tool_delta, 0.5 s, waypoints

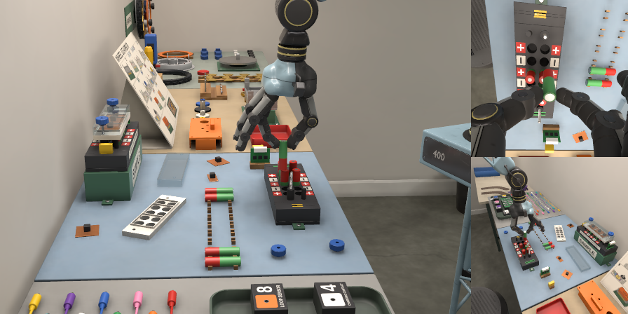R 106 409 1208, -6 100 3, -100 -5 -8, 13, tips 0 -19 176, 30 95 176, 0 17 178, -30 96 176. Camera 558, 0 35 94, 100 0 0

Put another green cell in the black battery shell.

R468470507506483569487t500505498i500500500m500491497r500500500
